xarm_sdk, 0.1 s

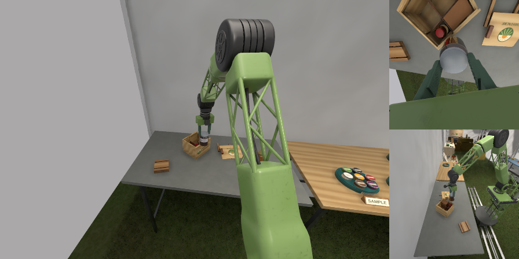R 830 176 224, -1 0 -100, 40 -92 0, 57. Base. Camera 29 199 775, 84 5 -54, 5 -100 0
arm.set_servo_cartesian([830.3, 176.3, 224.0, -179.9, 0.5, 23.5])
arm.set_gripper_position(463)
base.move(0.0, 0.0, 0.0)

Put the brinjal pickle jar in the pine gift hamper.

arm.set_servo_cartesian([883.6, 207.2, 224.0, -180.1, 0.0, 20.0])
arm.set_gripper_position(400)
